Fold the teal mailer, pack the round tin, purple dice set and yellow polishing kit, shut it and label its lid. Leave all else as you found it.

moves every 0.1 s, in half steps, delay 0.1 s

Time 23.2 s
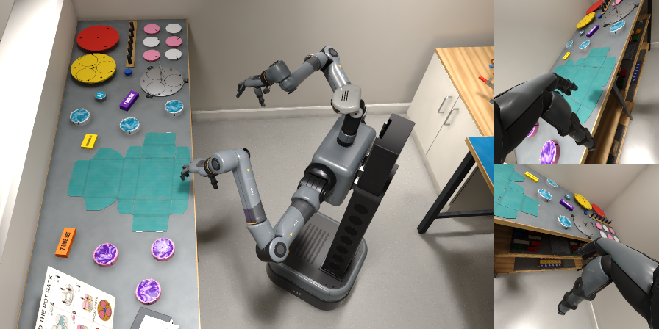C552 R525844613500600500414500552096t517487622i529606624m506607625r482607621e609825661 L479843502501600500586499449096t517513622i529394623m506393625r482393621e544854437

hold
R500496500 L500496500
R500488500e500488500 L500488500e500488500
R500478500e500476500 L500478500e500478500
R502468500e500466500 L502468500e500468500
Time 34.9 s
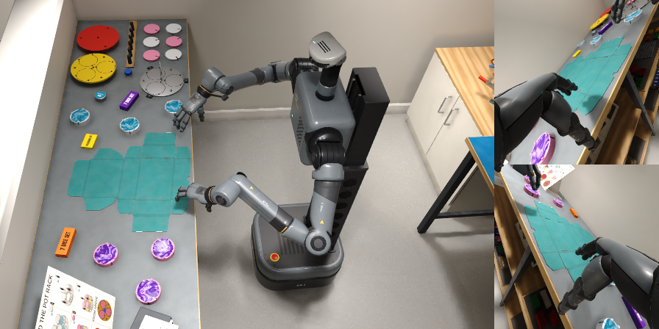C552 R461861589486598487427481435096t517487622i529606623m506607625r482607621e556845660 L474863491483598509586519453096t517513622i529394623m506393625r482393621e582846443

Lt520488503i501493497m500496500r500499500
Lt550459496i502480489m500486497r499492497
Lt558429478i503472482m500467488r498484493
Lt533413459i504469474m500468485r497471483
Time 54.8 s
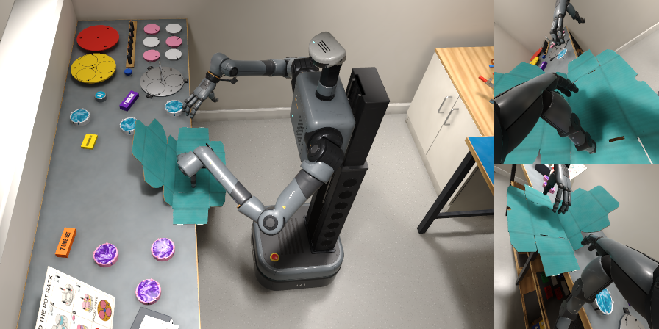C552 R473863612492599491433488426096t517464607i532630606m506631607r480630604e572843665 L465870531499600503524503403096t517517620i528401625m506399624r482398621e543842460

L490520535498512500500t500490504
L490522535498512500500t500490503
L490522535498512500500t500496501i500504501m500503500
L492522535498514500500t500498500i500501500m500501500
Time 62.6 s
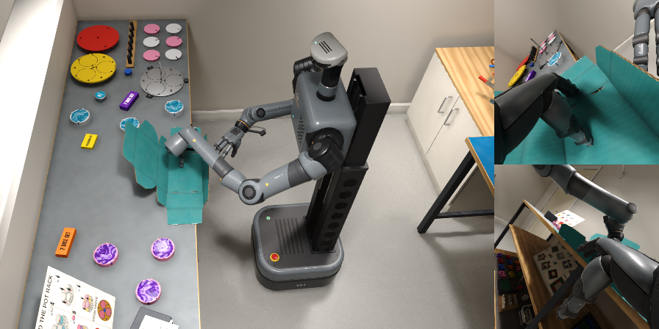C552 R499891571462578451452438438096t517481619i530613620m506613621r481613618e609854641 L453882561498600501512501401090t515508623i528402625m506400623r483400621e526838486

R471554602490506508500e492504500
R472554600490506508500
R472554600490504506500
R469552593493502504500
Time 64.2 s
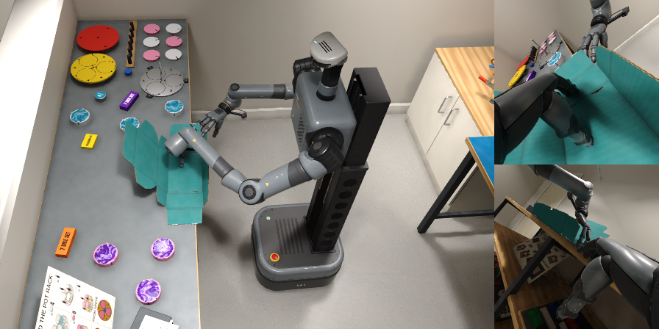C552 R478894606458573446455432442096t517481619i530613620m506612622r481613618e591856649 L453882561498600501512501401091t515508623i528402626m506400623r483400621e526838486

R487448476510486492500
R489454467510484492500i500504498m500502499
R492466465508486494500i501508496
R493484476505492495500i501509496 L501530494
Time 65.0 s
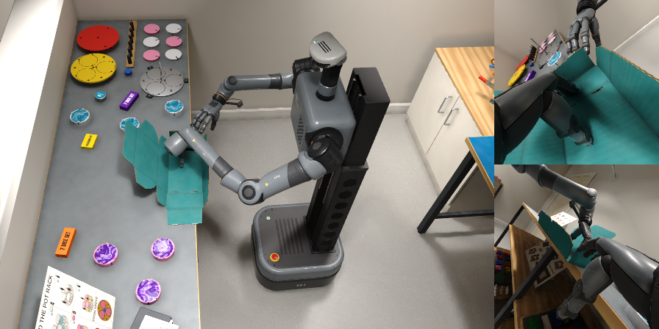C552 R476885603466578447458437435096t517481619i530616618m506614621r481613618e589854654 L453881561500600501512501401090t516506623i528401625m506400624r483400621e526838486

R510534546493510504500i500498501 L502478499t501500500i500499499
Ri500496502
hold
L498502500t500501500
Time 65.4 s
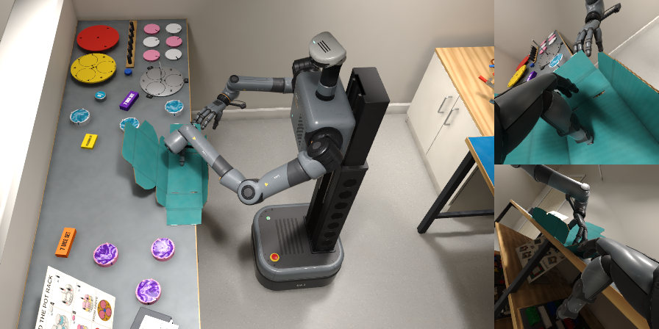C552 R478891611460574446456433441096t517481619i530615619m506613621r481613618e591855651 L454878561500600500512500401089t517506623i528401625m506400624r483400621e526837485

hold
hold
R502500500
R504498501 L502500499
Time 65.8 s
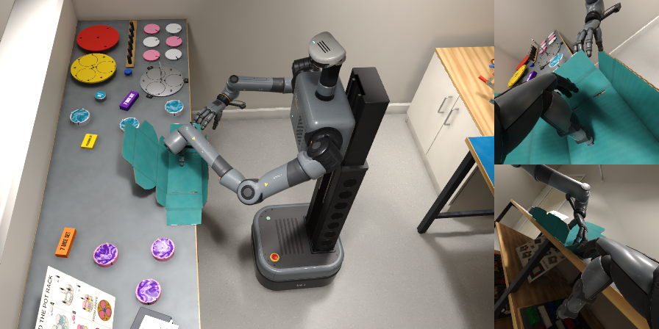C552 R477891611460574446456433440096t517481619i530613620m506613621r481613618e591855651 L453878561500600500512500401090t517507623i528400624m506400624r483400621e526837485

R504498501
hold
hold
hold
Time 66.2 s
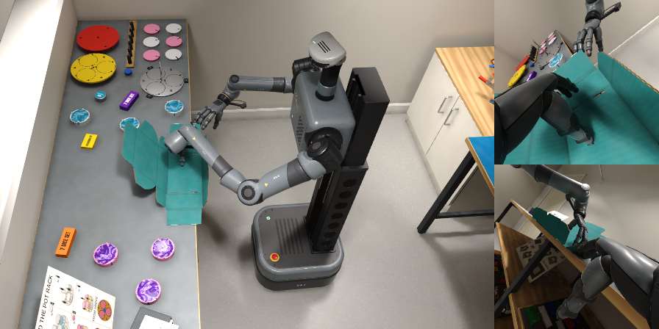C552 R478891611460574446456433440096t517481619i530613620m506613621r481613618e592855651 L454878561500600500512500401090t517507623i528400624m506400624r483400621e526837485

R475476529515496481500e462462555 L512496449500496500500t500494500i499506500m500505500r500505500
R446450553527492463500 L523492396500492500500t500489500i499512500m500511500r501510500
R420436534527492463500 L526496373500492500500t500488500i499513500m500512500r501512500
R403438501521496474500 L528500375500492500500t500489500i499506500m500511500r501511500
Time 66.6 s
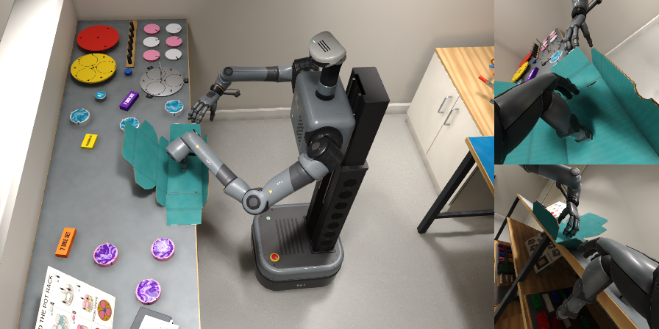C552 R469883619479587456447452430096t517481619i530612620m506613621r481613618e577844664 L457877544499600500516500401070t517497624i527412624m506410624r483409621e533840472

R392438486517498479500 L528506375500490498500t500495500i500505500m500505500r500505500
R391440484515498481500 L526512385500488498500m500501500r500504500
R391440484515496481500 L515522428498490500500t500491500i499507500m500502500
R393442483514496483500 L504530474498496500500t500499500i500501500m500501500
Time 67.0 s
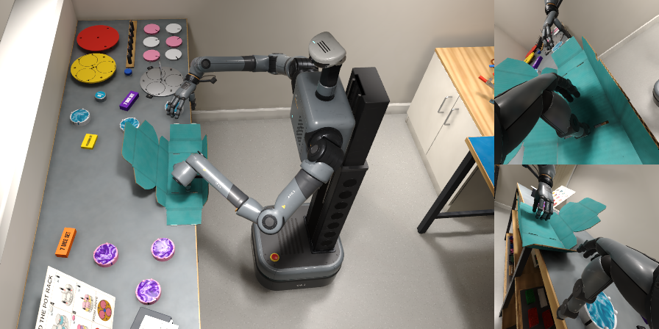C552 R448871616492594466443467424096t517481619i530612620m506613621r481613618e555838665 L462879522500600500524500403060t517491624i527416624m506415624r484416621e543842460

R403454477514496483500 L498534500t500493500i500504500m500503500
R423476463514496483500 L499532504t500503500i500498500m500501500
R457518438516498483500 L502534500
R489558415517498481500 Lt499500500
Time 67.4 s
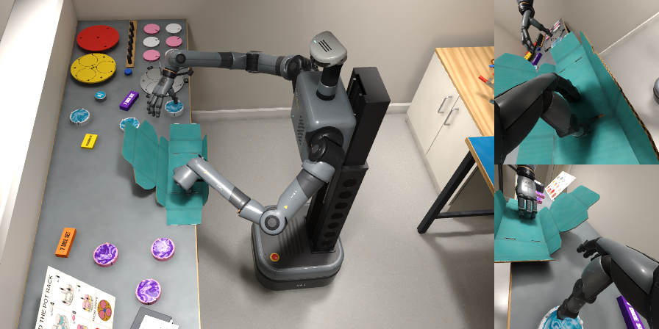C552 R431864611506597476442484420096t517481619i530612620m506613621r481613618e528829655 L462881521499600499524500403056t517491624i527420624m506418624r484417621e544843459

R507580403515496481500 L501534496t499499500i500496501
R511578410514492483500 Li500495501m500498501
R510550449509478490500
R507520489503464497500 Li501494500
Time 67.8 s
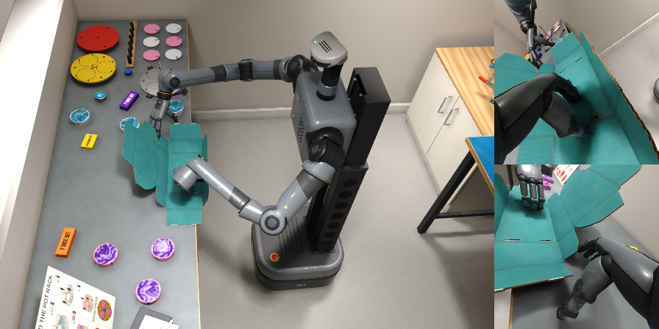C552 R434879593521597488446501416096t517481619i530612620m506613621r481613618e520831644 L462881521499600500524500403056t518490623i527420625m506417625r484417621e544843459

R506504508500460500500 Lt498499500
R512502509500462500500 Li501494500
R529498507502472500500 Li501494500
R545494502503484503500i500499500 Li501493501
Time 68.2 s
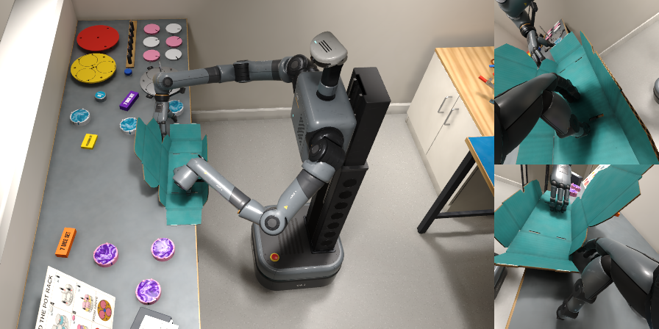C552 R437879594523597494471502404096t517481619i530613620m506613621r481613618e515829639 L462881521499600500524500403056t518490623i527419624m506417624r484417621e544843459

R554488490506492508500e544510556
R554482472511498513500
R548478454518498519500 Lm500498500
R540476444522498522500i500501500 Lt497499501i501493500
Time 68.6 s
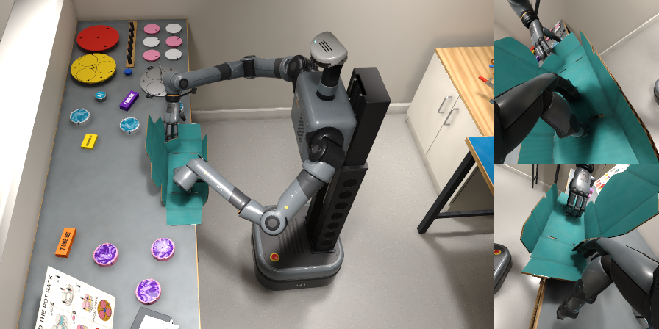C552 R450875590513599505475508403096t517481619i530611620m506613621r481613618e525831651 L462881521499600500524501403057t517490623i527418625m506417625r484417621e544843459

R535478439519498517500
R530484441514498510500
R516490452m500501500
R498500473500498500500
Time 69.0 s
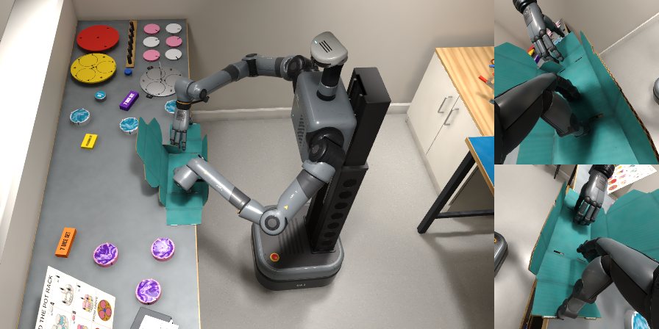C552 R457870579504599516475516404096t517481619i530612620m506612621r481613618e526831651 L462881521499600500525500403057t517489624i527417625m506415625r484417621e544843459

R471506518496498499500 Lt497500500m500501500
R445508559m500501500
R423508574494500501500
R414508568491500502500
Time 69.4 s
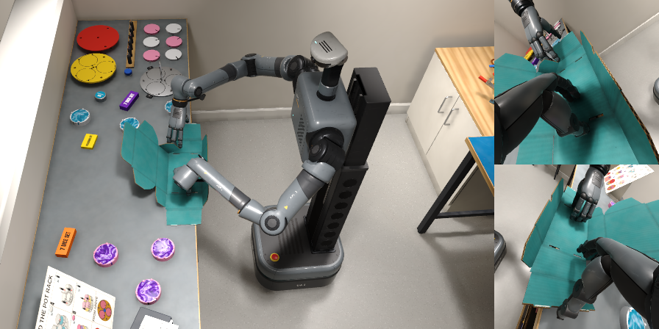C552 R450871585503599514476514404096t517481619i530612620m506613621r481613618e525830651 L462881521499600499525500403057t517489624i527417625m506416625r484417621e544843459

R441506539494500501500
Lm500501501
Li501493500
Lt496500499m500502500
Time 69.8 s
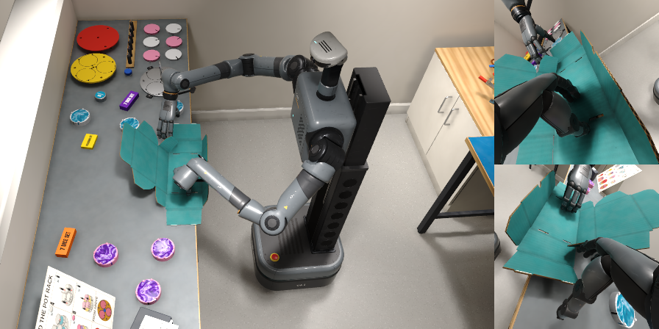C552 R441871592503600510476510403096t517481619i530612620m506614621r481613618e522828649 L462881521499600500525500403057t517490624i527417625m506416625r484417621e544843459

hold
Lt499497500i500500499
R492506498 L501534496t500492500i500504500m500502500
R488508497 Lt500490500i500506500
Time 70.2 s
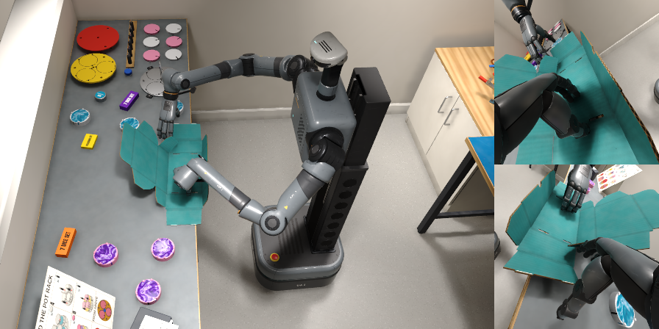C552 R441871592503599510476510404096t517481619i530612620m506614621r481613618e522828649 L462881521499600500525500403059t517491623i527414624m506417624r484417621e544843459

R488506497 Lt500492500
Li500504500
R494504499 Lt500494500m500501500
hold
Lt500495500i500503500
R510490517499498504500
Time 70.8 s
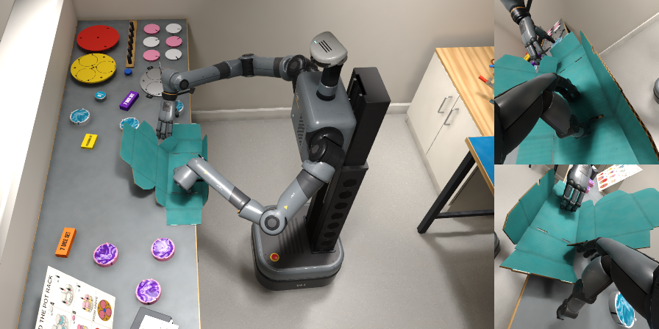C552 R440872592503599510476510404096t517481619i530612620m506614621r481613618e521828648 L462881521499600500524500403059t517491623i527414624m506417624r484417621e544843459

R540468549500492510500
R561452572499488512500
R568446578497486512500 Lt499496501
R568454570497486512500
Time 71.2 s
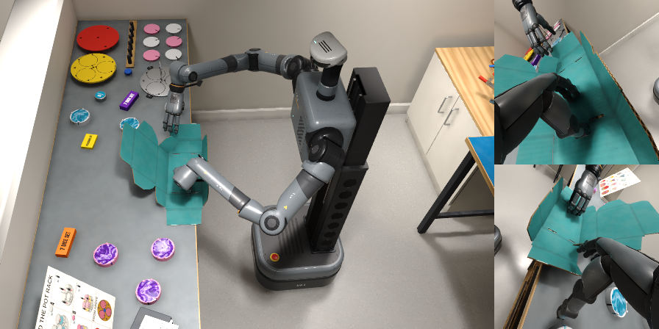C552 R448865601495599509480508402096t517481619i530612620m506614621r481613618e530826659 L462881521499600500524500403059t517491623i527414624m506417624r484417621e544843459

R571470556499488512500
R576500533499490512500 Lt500494500
R586536502498490510500 Lt500492500i500504501
R591560481498490508500 Lt500491500i500505501
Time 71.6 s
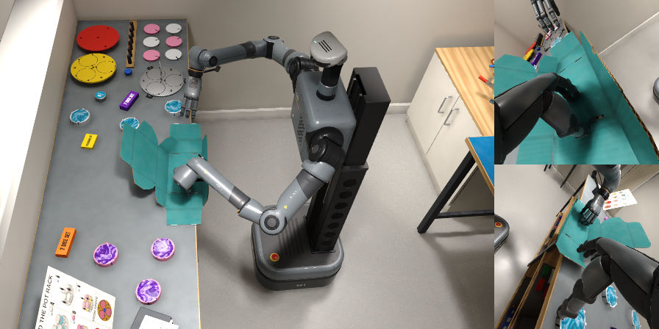C552 R464858614484598507488505401096t517481619i530612620m506614621r481613618e550821672 L462881522499600499524499403059t517491624i527414624m506417624r484417621e544843459

R592566475500490508500 Lt500492500
R589568472500490508500 Lm500501500
R583566471498490510500e577502506 Lt500493500
R555566458497488512500 Lt500494500i500505500
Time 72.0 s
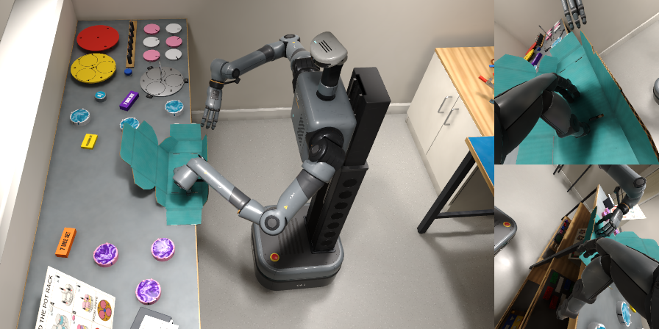C552 R485872609476597505496504400096t517481619i530612620m506614621r481613618e569822676 L462881521499600500524500403058t517490624i527413625m506418624r484417621e544843459

R511564439499486514500
R466548443497488512500
R439522473 Lt500495500i500504500
R428502491500502498500 Lm500499500
